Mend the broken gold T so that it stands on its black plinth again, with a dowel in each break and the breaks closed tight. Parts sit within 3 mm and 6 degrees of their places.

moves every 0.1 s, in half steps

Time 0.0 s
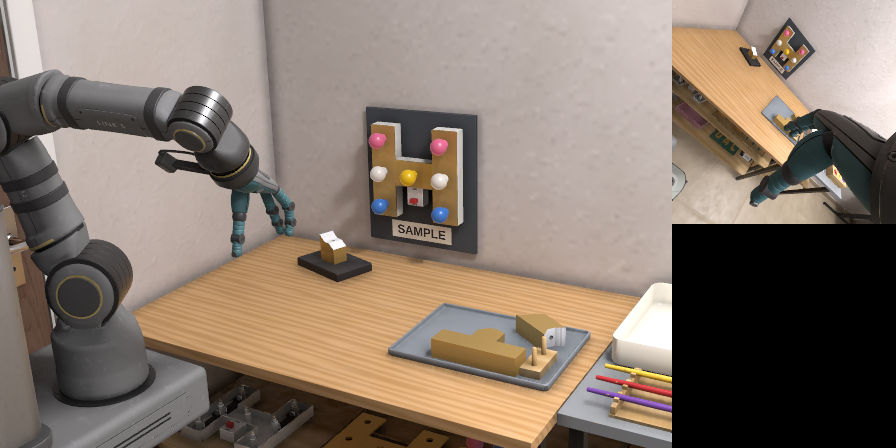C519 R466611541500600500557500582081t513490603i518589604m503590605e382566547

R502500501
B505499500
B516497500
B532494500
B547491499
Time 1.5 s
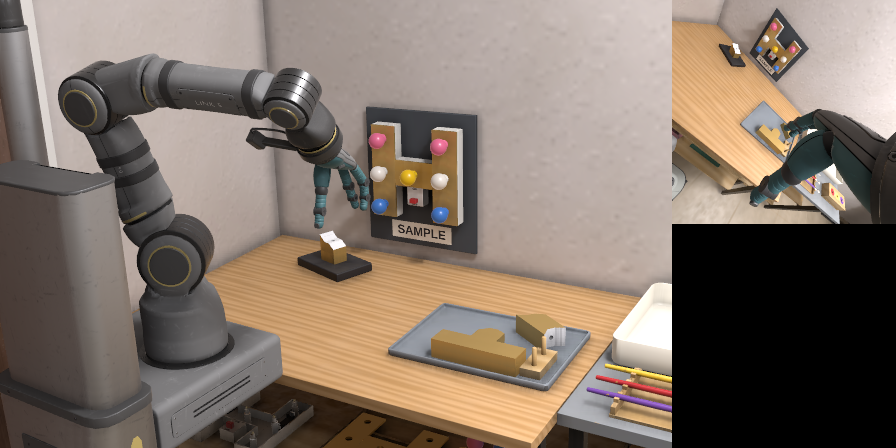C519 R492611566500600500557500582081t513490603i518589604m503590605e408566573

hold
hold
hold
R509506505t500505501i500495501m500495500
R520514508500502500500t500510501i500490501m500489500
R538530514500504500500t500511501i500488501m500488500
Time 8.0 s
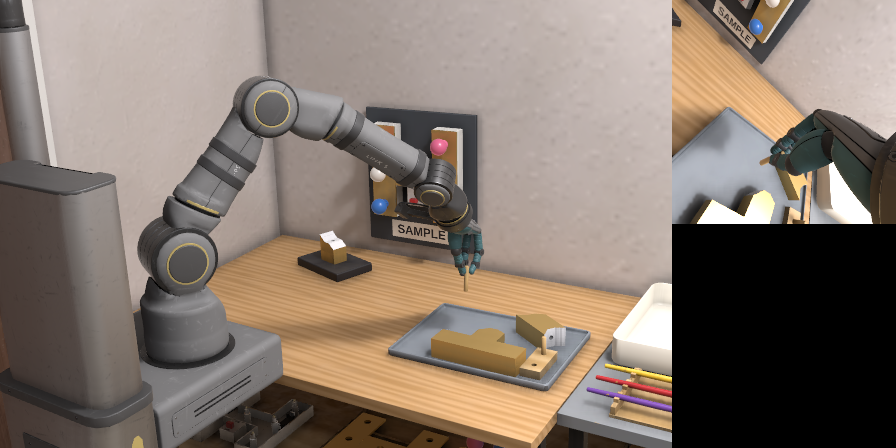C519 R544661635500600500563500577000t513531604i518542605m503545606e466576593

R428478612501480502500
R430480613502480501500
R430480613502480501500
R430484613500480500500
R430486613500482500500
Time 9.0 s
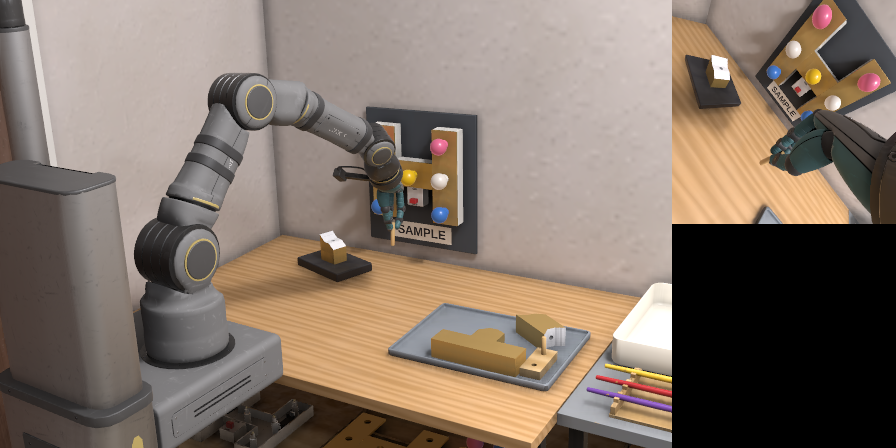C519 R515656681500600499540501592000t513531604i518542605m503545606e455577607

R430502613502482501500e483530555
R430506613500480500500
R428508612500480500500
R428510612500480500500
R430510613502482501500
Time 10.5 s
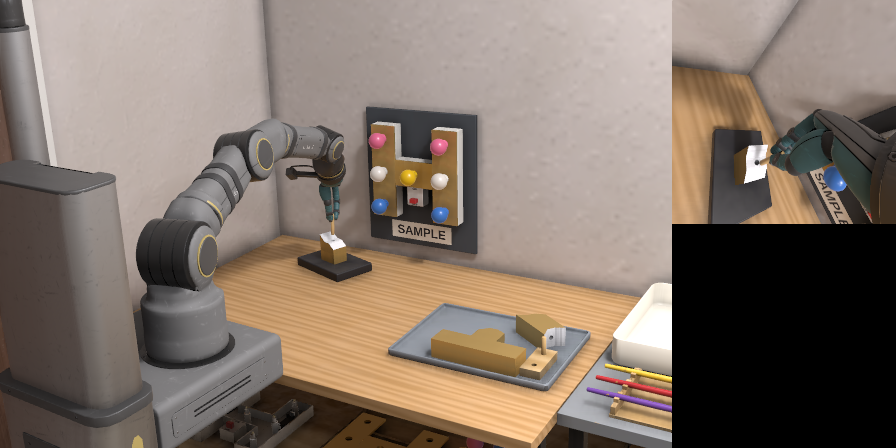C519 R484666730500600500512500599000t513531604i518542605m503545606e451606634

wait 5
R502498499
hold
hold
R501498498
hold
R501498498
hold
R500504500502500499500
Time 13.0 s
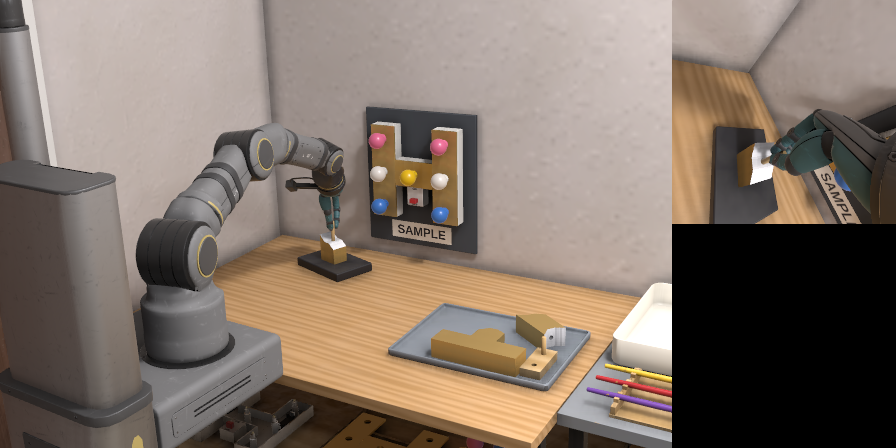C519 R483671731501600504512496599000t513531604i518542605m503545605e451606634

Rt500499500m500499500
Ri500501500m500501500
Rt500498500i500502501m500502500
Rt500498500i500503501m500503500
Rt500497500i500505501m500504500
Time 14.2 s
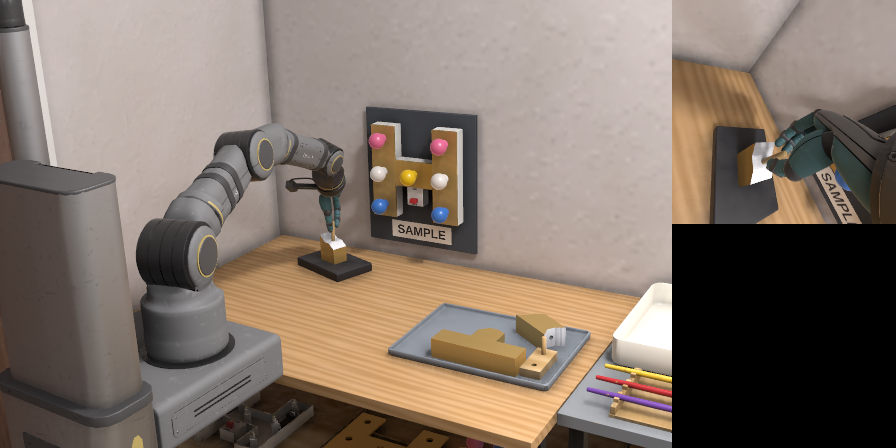C519 R483672731501600503512496599018t513524604i518555605m503555606e451606634

R501486498
R501474498
R502462499
R502458499
R502462501
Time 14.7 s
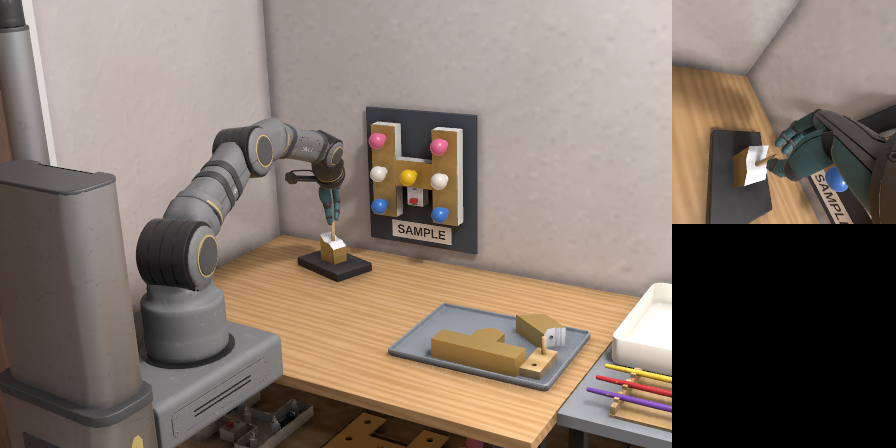C519 R483667731501600503512496599018t513524604i518555605m503555606e450604633

R500472500
hold
hold
R501498498
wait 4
Rt504501500i500504501
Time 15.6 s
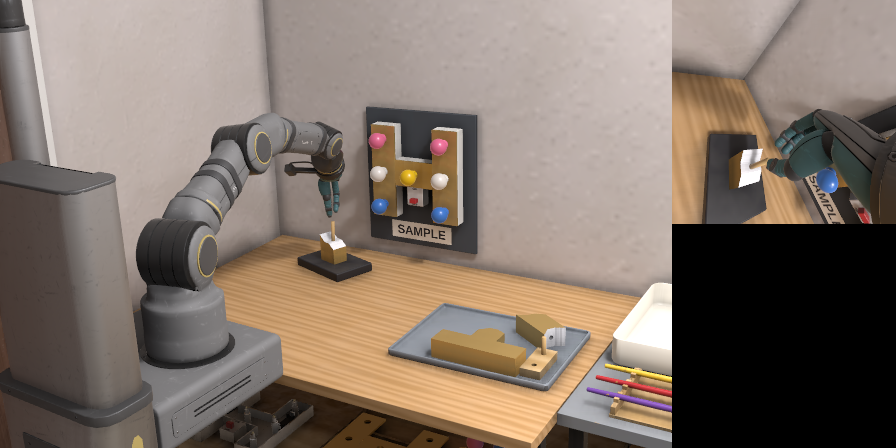C519 R483663731501600503512496599018t513524604i518555605m503555606e450603633

Rt523512498i501518501m500510503
Rt539527487i503546492m500538502
Rt539542474i504556481m500561490
Rt520549464i503544479m501559480
Rt500541467i502523484
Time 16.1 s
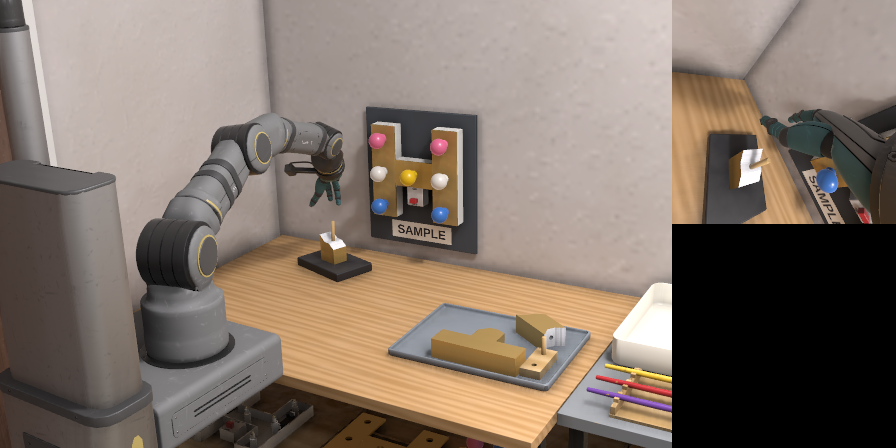C519 R483663731501600503512496599036t558560583i522609593m503609601e450603633

Rt490527478m501516488
Rt493511491i500501499m500504496
Rt496503498i499487508m500493505
Rt501498502i498467509m500473512
Rt501497504i498458503m500456507
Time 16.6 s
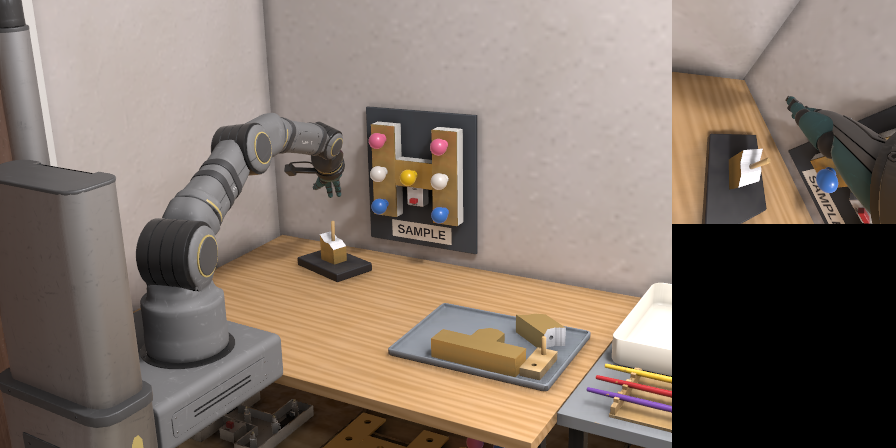C519 R483663731501600503512496599017t550586563i522610591m504621593e450603633

Rt504495504i498465495m500457500
Ri499482494
Rt503498501i500492496
Rt502499500m500495497
hold
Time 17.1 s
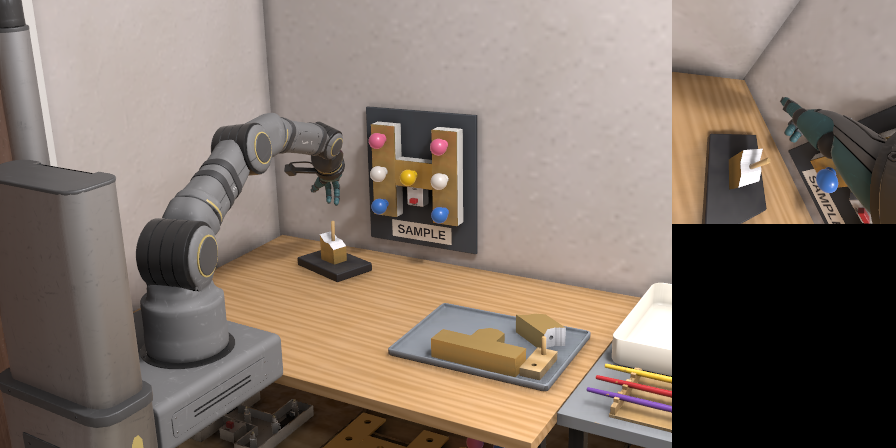C519 R483663731501600503512496599000t554581567i520568588m504572595e450603633

R500500500502498501500
R499502502503498503500
R497508503508496507500
R496514505515494511500
R493522508523492515500
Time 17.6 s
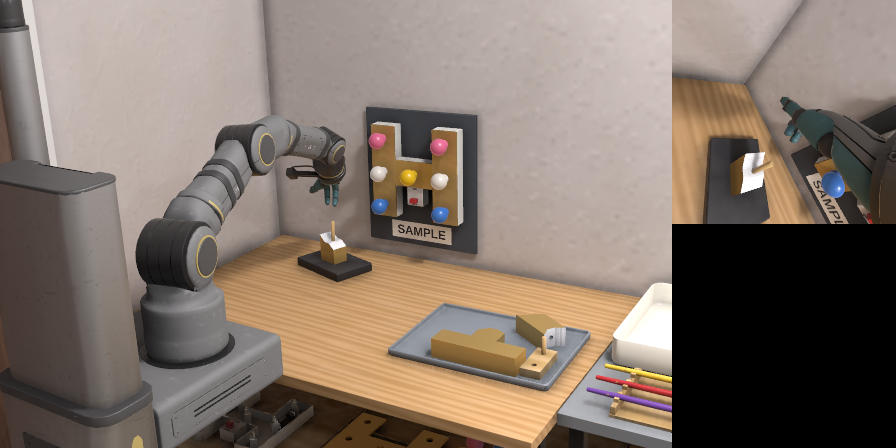C519 R482665732497600509510491599000t554581567i520567588m504571594e452603632

R490528512528488519500
R489532515531488522500
R489534515532486524500
R488536517532488526500
R488536517532486526500
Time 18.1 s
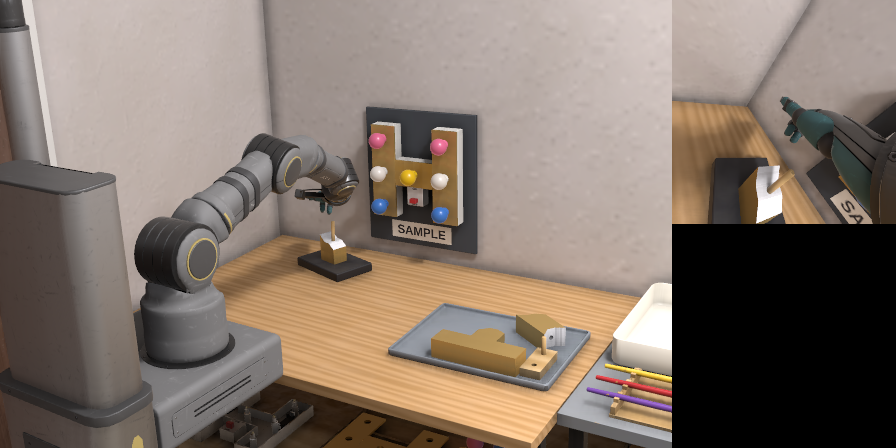C519 R479672736479593529504471596000t554581567i520567588m504571594e463608629

R491538516530488526500
R492542514527490523500
R495544509521492519500
R496540505
R499528502506498506500
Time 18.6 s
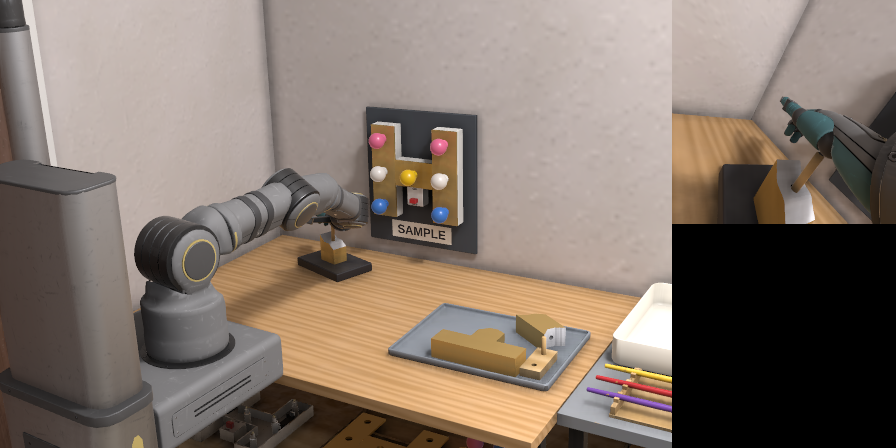C519 R477680739464584541503457590000t554581567i520567588m504571594e469625628

R500516500
hold
hold
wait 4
R504504501
R506510502
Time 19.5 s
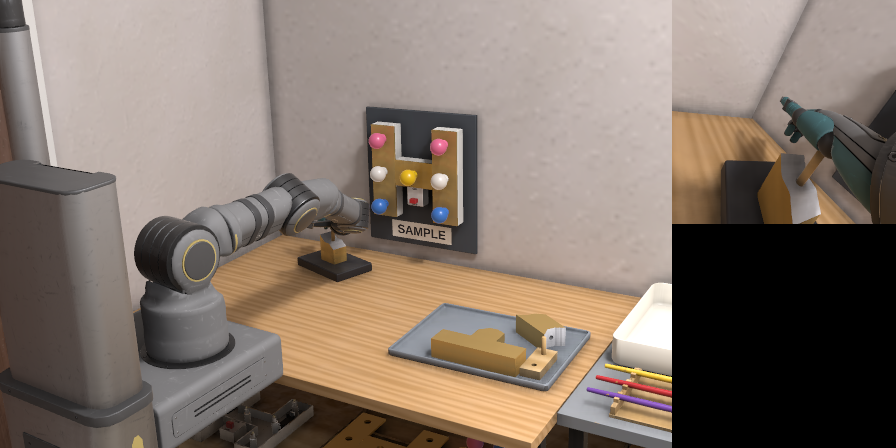C519 R477682739463583542503456590000t554581567i520567588m504571594e469627628

R504516501
R502518501
R498520499
R499518498
R497522497t500499500
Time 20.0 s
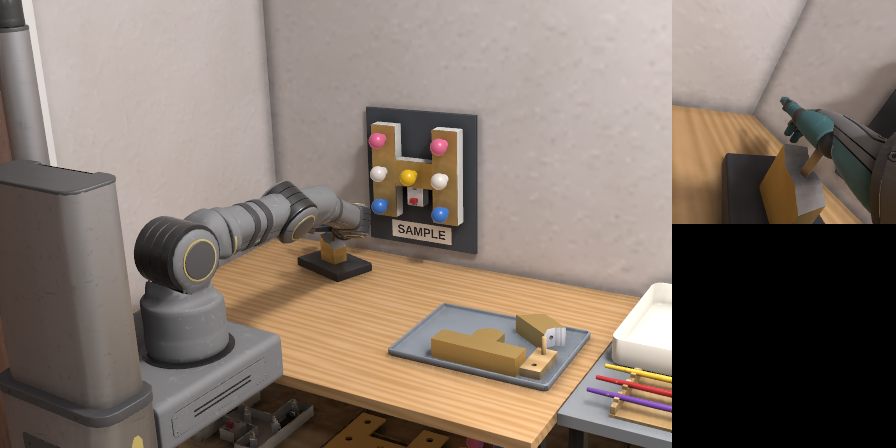C519 R478685739464583542503456590000t554581567i520567588m504571594e468631629

R497524497
R496528499
R498528499
R500528500
hold
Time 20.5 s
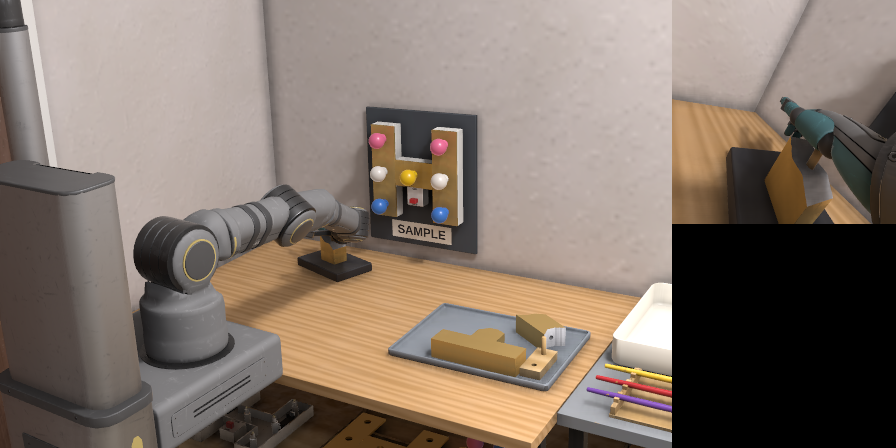C519 R477687739464584542503457590000t554580567i520567588m504571594e467633630

hold
Rt500501500
hold
R498516499
R498520499
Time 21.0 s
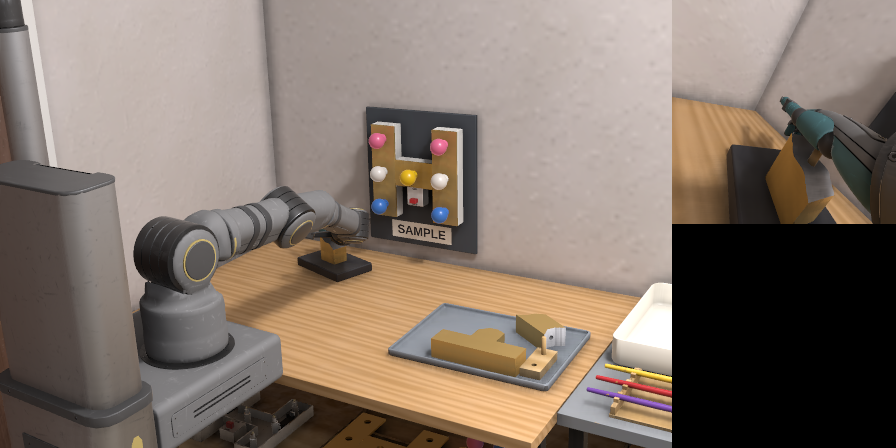C519 R477688739465584541503457590000t555580567i520567588m504571594e467633630

R497524497
R497526497
R498528499t500499500
R498530499
R498532499
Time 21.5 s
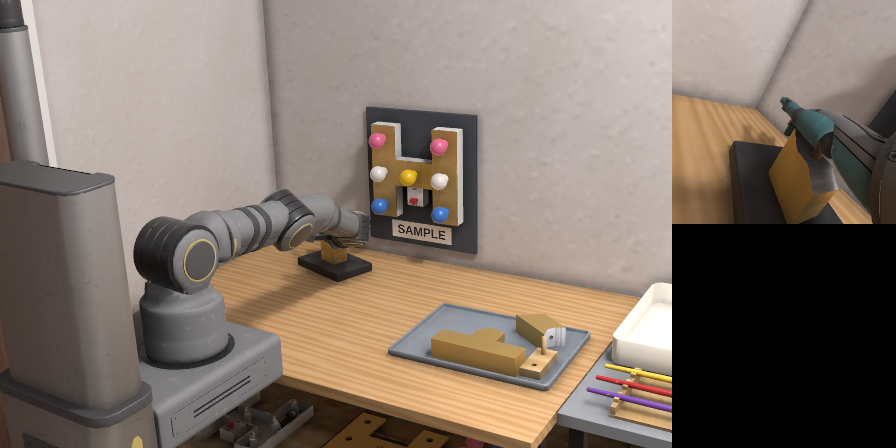C519 R478690739465584542503457590000t554580567i520567588m504571594e466635630

hold
Rt499501500
hold
hold
R494520500t500500501
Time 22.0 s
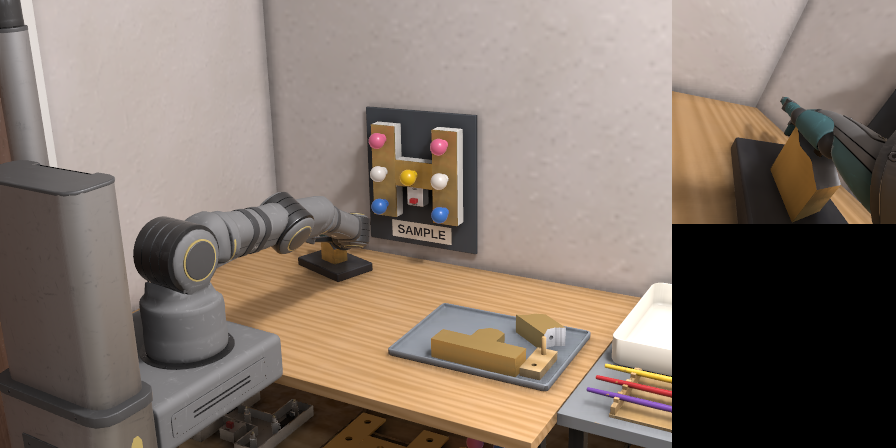C519 R478691739465584541503457590000t554581567i520567588m504571594e466636630

R496510501
R496494501
R498466499
R504438493
R526418470499508502500e537398467
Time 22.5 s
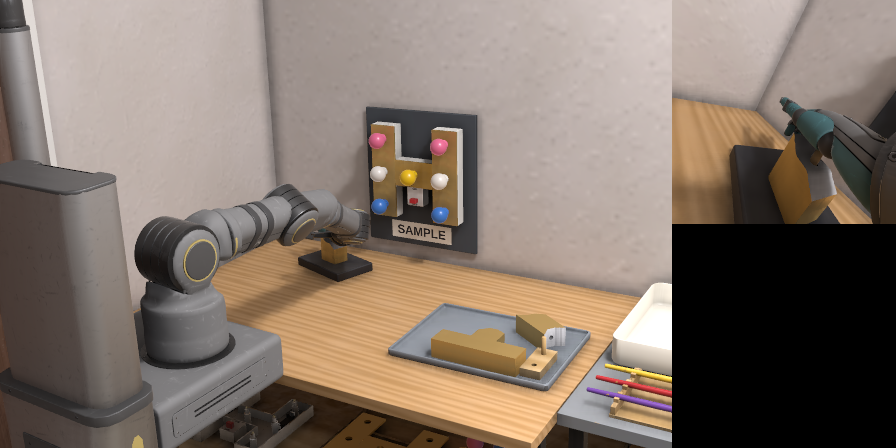C519 R477686739464583542503457590000t554580567i520567588m504571594e469630629

R546418445496516501500
R568432420492522500500
R578442409490526499500
R582448404488526498500
R584452402488528498500
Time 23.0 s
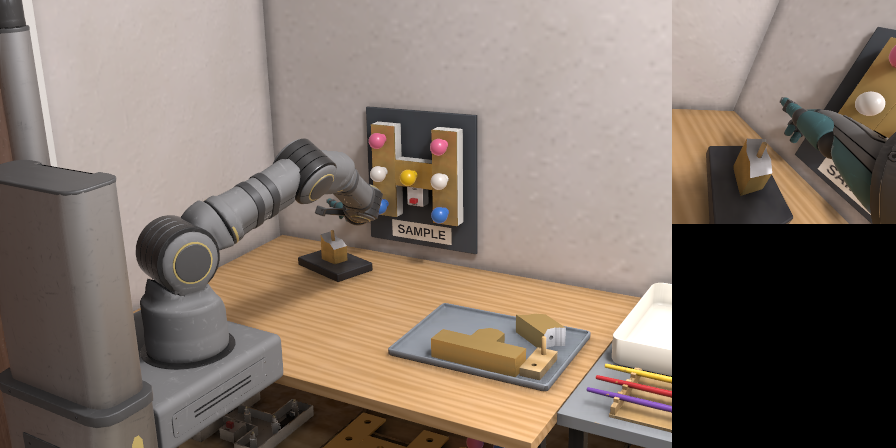C519 R489673726470585543515460590000t554580567i520567588m504571594e478607615

R585454400487528500500
R587458401487528500500
R587462399487528500500
R587464399487528500500
R587468399489530503500
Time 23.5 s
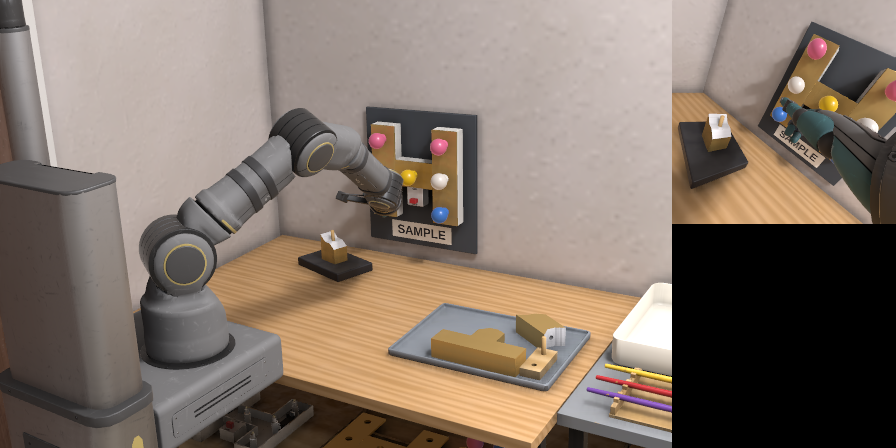C519 R510663702480589540536469588000t554580567i520567588m504571594e478592601

R589472400489530503500
R589478400489530503500
R589482400486530504500
R592488398486530504500
R592494398488530505500
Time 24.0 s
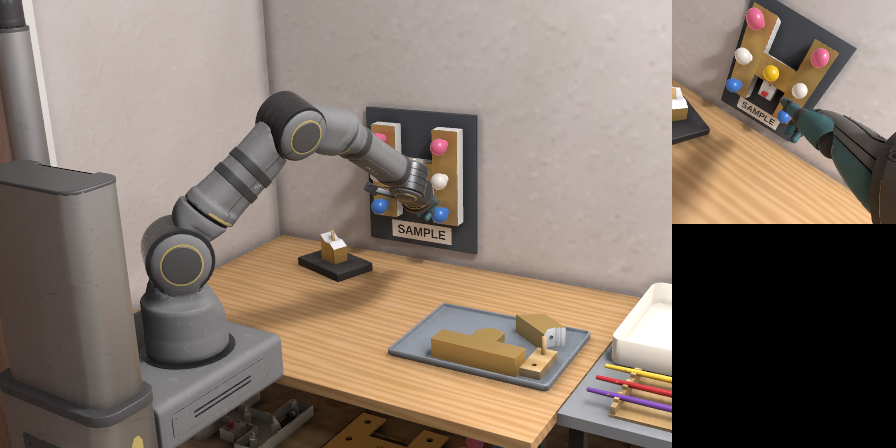C519 R529658681486592536556477580000t554580567i520567588m504571594e475584594

R592500398488530505500
R592506398488530505500
R592514398488530505500
R590524398490530505500
R589532400490530505500
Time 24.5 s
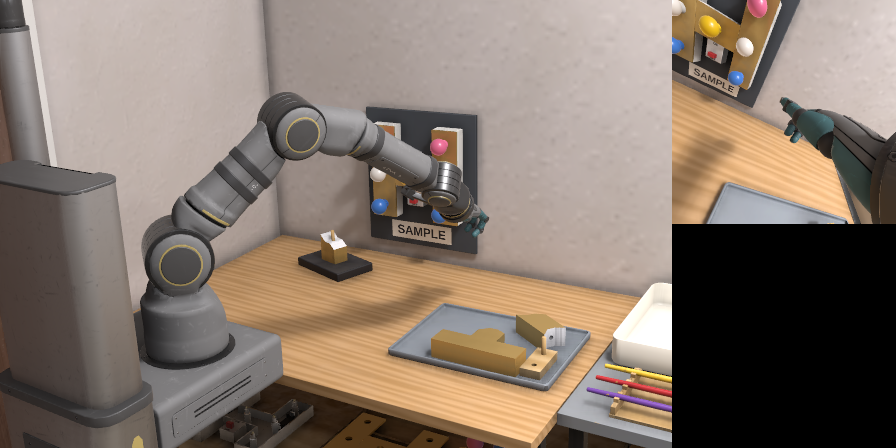C519 R547659661489594531571485568000t554580567i520567588m504571594e476584591

R588538401489530507500
R588540403489528507500
R588542403491528508500
R586542403491528508500
R585542405491530508500
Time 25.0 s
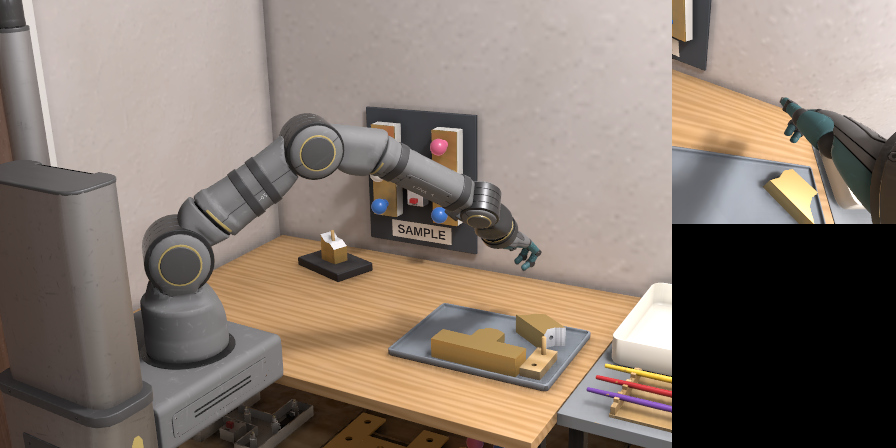C519 R566668640490596527585494553000t554580567i520567588m504571594e483593590

R576546416492526506500
R562548433494522505500
R542546458497514503500
R523538480498508501500
R508524494
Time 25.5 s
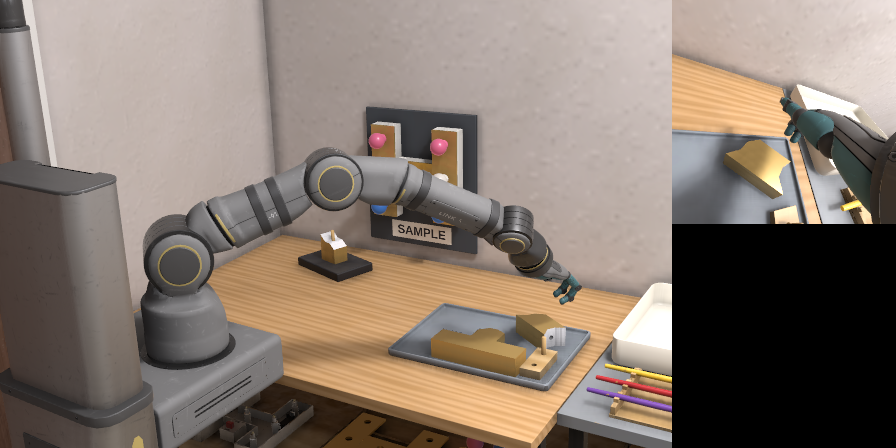C519 R580678624490596524593500538000t554580567i520567588m504571594e490606589

R502512499
hold
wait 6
R498500501
hold
hold
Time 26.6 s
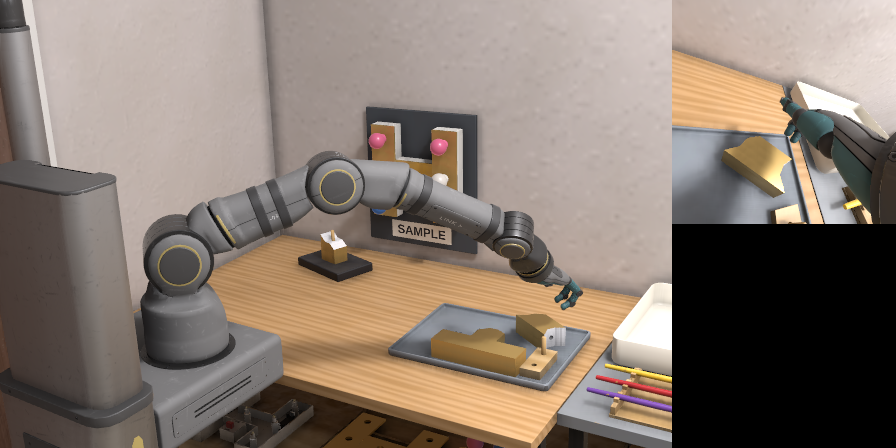C519 R580680624490597524593500537000t554580567i520567588m504571594e490606589

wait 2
Rt506492505i499502505m500500501
Rt510469520i499509513m500505505
Rt496442533i498517516m500509508
Rt465424533i499518511m500515510
Rt455437521m500514507
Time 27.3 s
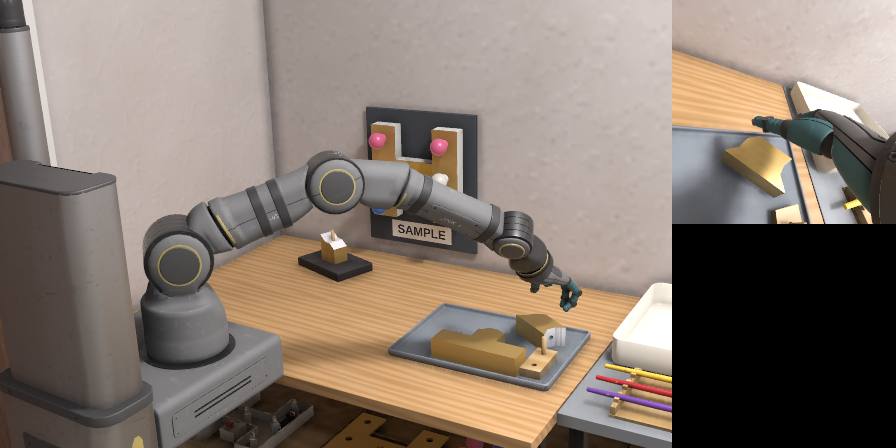C519 R580680624490597524593500537037t555532598i518585604m504580602e490606589

Rt459458506i500505500
Rt478479498
Rt490490497
R499500502t496502500i499498501m500497500
R499506502t498510501i499493501m500491500
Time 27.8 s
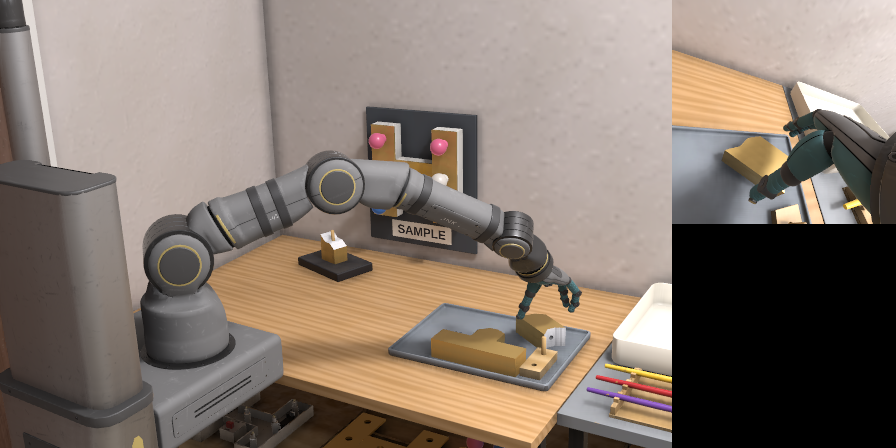C519 R580680624490597524593500537081t514491604i518588605m503589605e490606589

R499512504500502500500t499513501i500488501m500488500
R498524506t499505500i500488500m500488500
R497532510t500502500i500497500m500495500
R497538511t500503500i500497500m500496500
R497538511i500499500m500499500
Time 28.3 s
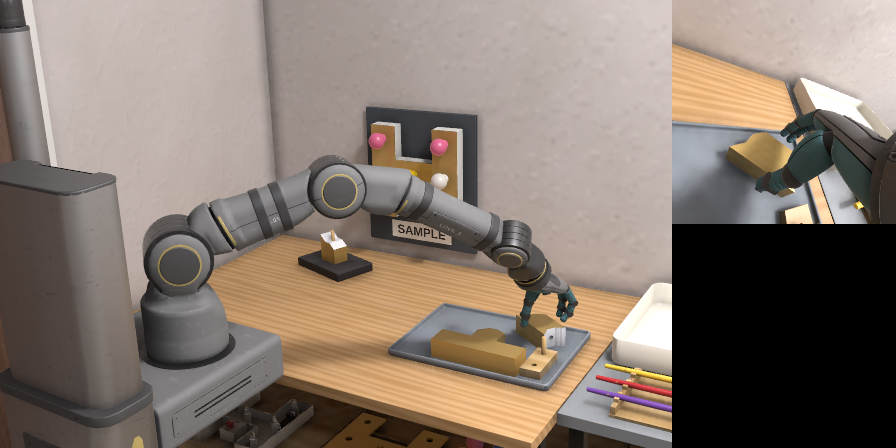C519 R580684625490597524593500537063t513501605i518576606m504576605e491609590

R497532510t500501500i500499500m500498500
R496526507t500503500i500497500m500495500
Rt500503500i500497500
Rm500495500
Rt500503500i500497500m500495500
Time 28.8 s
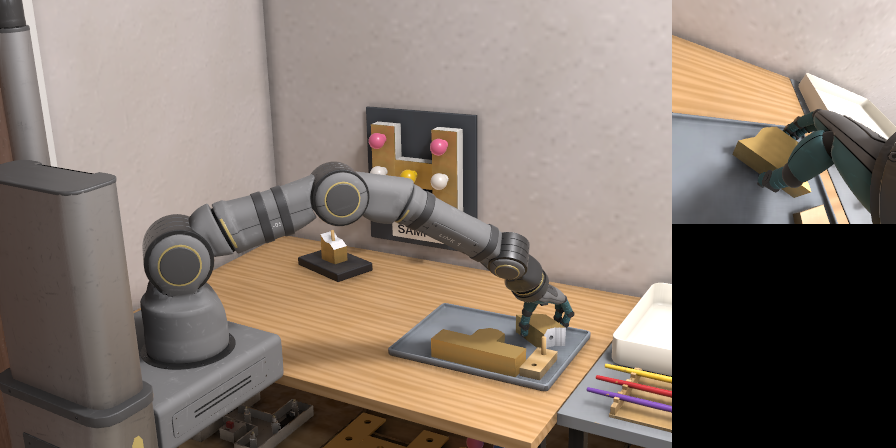C519 R579690627490597524593500537053t513506605i518572606m504571605e491611590

Rt500503500i500497500m500495500
Ri500496500m500495500
Rt500503500i500496500m500495500
Rt500499500i500496500m500499500
Ri500495500
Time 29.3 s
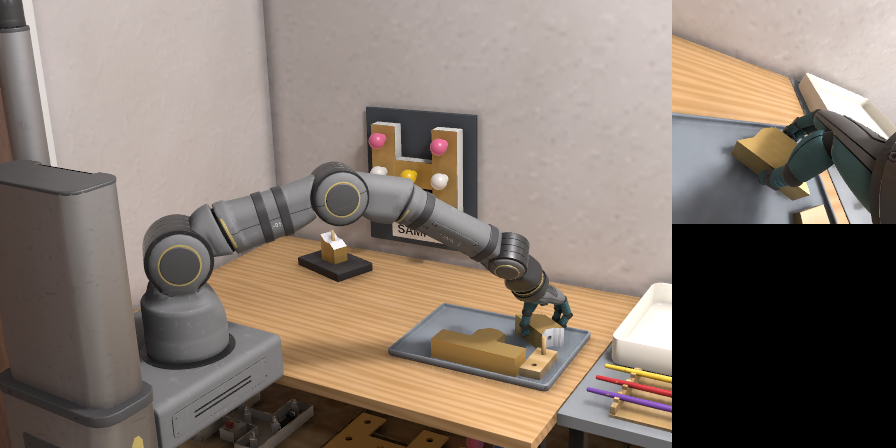C519 R579690627490597524593500537046t513508605i518567606m504566606e491611590

Ri500495500m500501500
Rt500499500i500495500
Rt500504500i500498500m500498500
Rt500511499i500496499m500496499
Rt501516498i500493498m500494498
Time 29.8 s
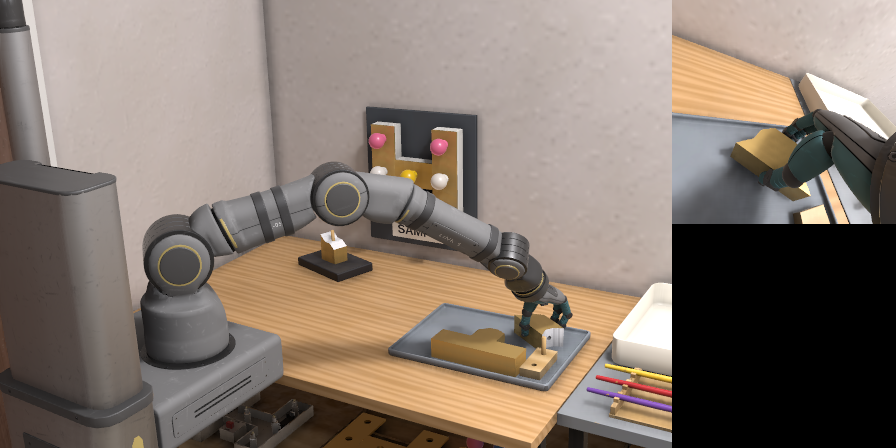C519 R579690627490597524593500537045t513507605i518564606m504565605e491611590

Rt501514499i500492498m500496499
Rt501515498i500489498m500494499
hold
Rm500494499
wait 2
R500488500
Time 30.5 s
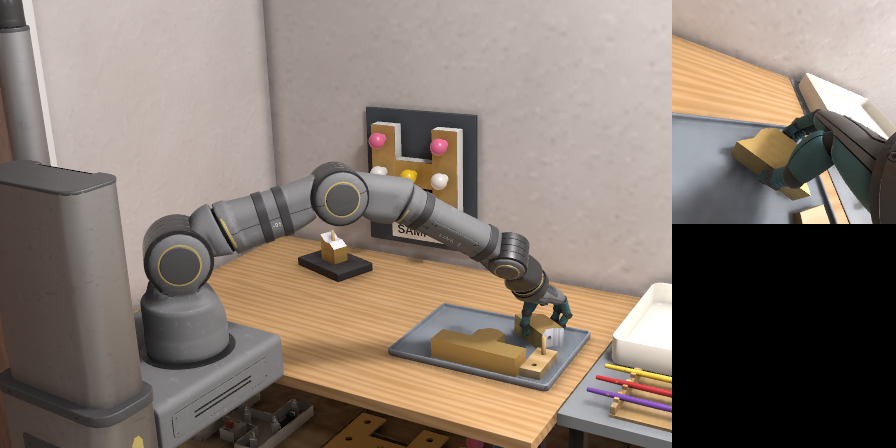C519 R579690627490597524593500537043t513509604i518563605m504564605e491611590

R500474500
R497452503500498500500
R493438510496496499500e483460516
R477436528491486495500e475450526
R459442546483478493500
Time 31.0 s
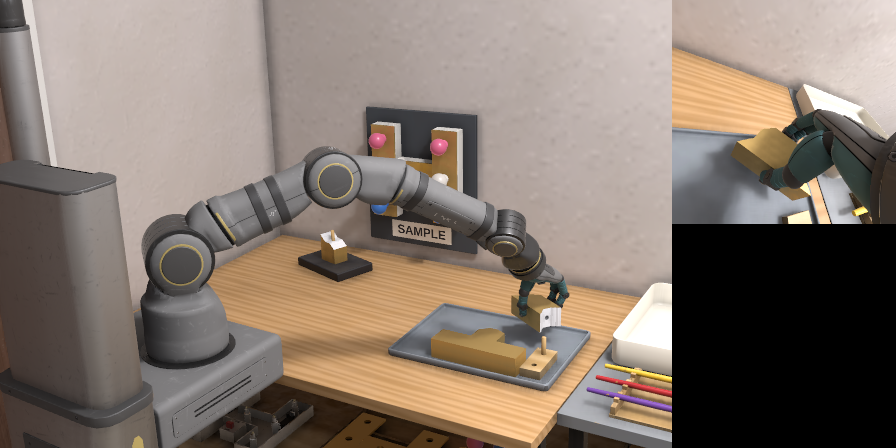C519 R577680629491597521591500541043t513509604i518563605m504564605e489605592

R446458561478470489500
R438472567474466488500
R436482573474464484500
R434484572476464484500
R434484572476466482500
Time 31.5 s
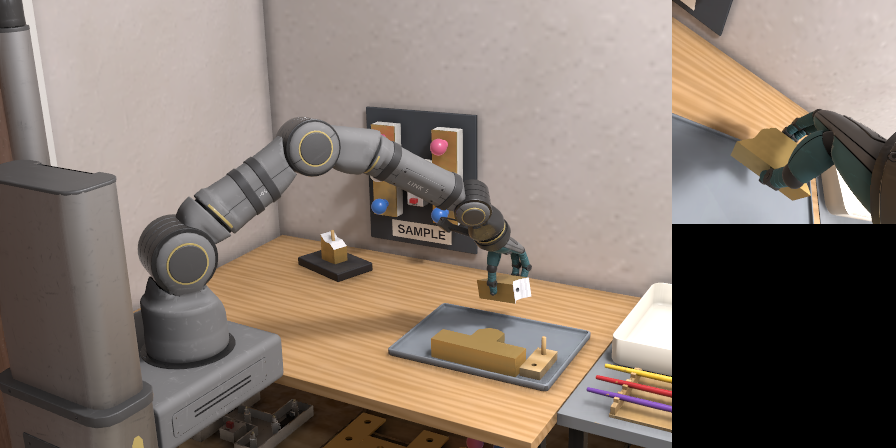C519 R564674643499600502578500562043t513509604i518563605m504564605e480594600

R434484572479466481500
R434486572479466479500
R435486570479464479500
R435486570479464479500
R435486570482464478500
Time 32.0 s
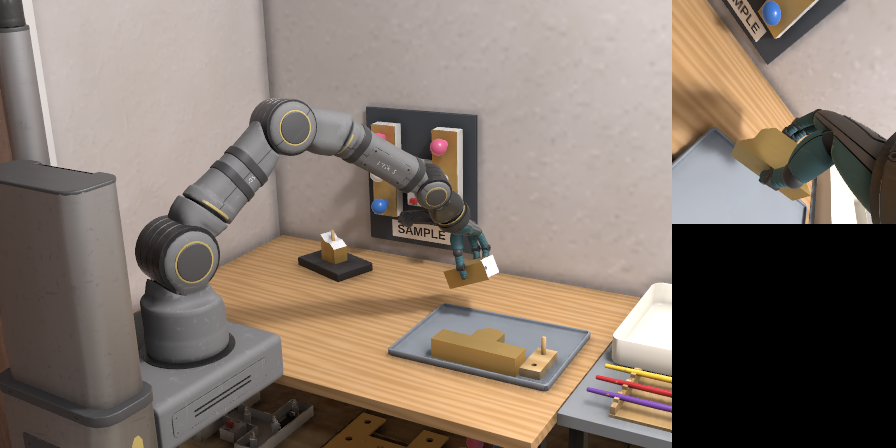C519 R551671658516598488560500580043t513509604i518563605m504564605e471587607

R433486569484464476500
R433486568485466474500
R433488568485466474500
R433488569487466473500
R433488568489464474500
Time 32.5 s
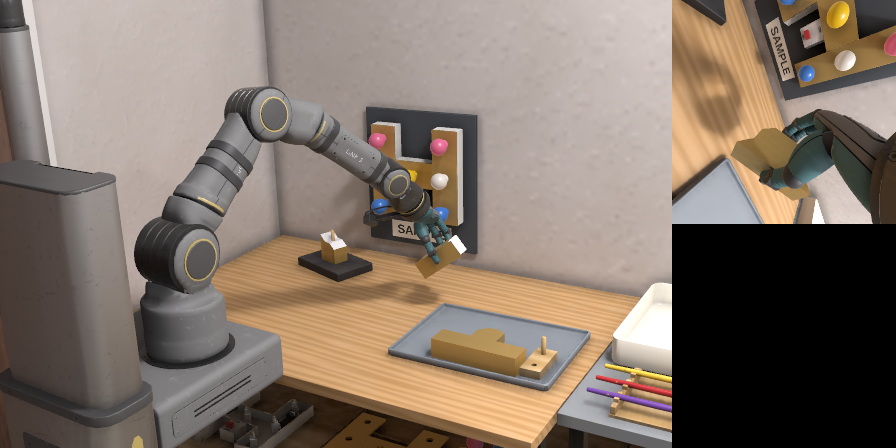C519 R537668672538591484537500593043t513509604i518563605m504564605e461583612

R433486568492464472500
R434486566492464472500
R434488566494466471500
R434488566494466471500
R434488566497466470500
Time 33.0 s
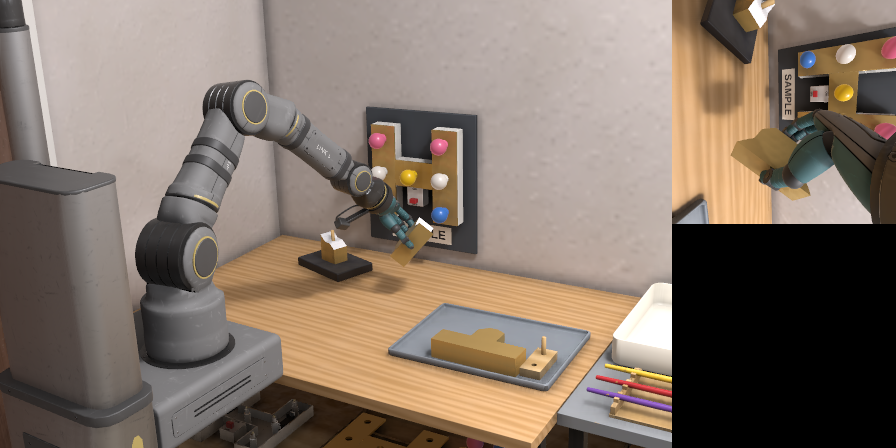C519 R523665687560580493512500599043t513509604i518563605m504564605e451581616

R437488564499464470500
R435488564500464471500
R437488564500464471500
R435488564502466471500
R437490564505466470500e484506512
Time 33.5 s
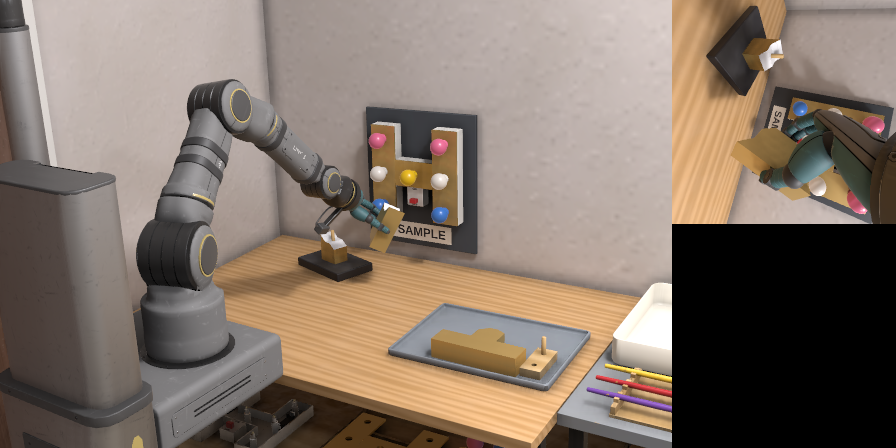C519 R511662700574566509488500599043t513509604i518563605m504564605e444582620

R437490562507464471500
R437490562509464471500
R437488562509464471500
R437488562511464472500
R439488563511464472500
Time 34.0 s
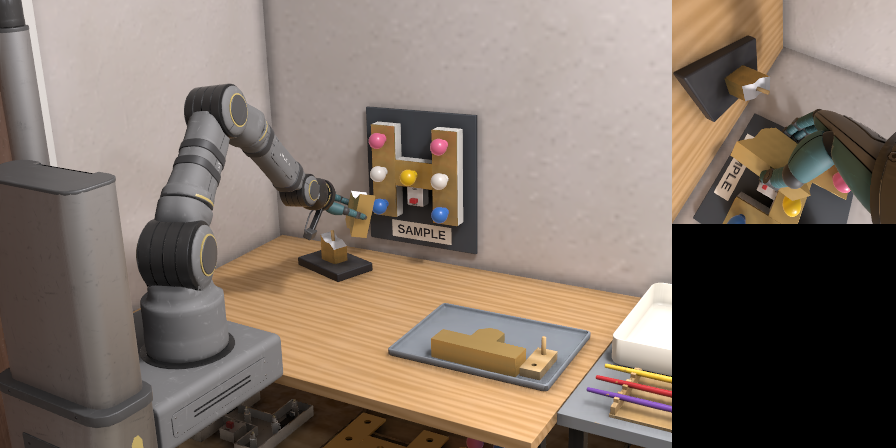C519 R496659716581546535460500592042t513509604i518563605m504564605e442584622

R439490563512466474500
R442494562514466475500
R445504556515468479500
R457518545513472483500
R472528529510482488500
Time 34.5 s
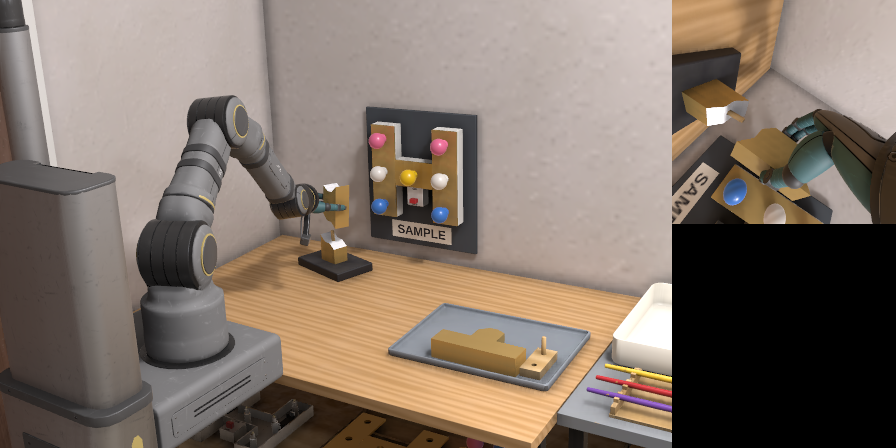C519 R484660728577529557440500580042t513509604i518563605m504564605e442589627

R485530516
R494522505
R499510502
R502502501500498500500
hold
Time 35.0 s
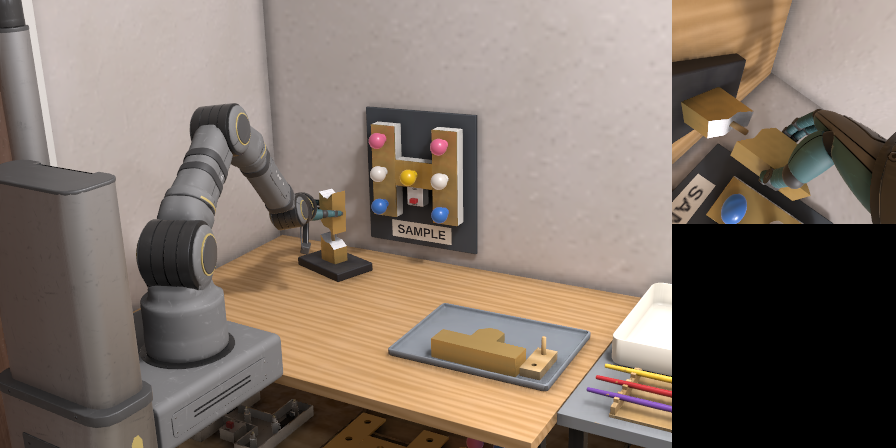C519 R483663730576526560438500579042t513509604i518563605m504564605e442593630

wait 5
R503500497
hold
hold
hold
hold
R500502500501500498500
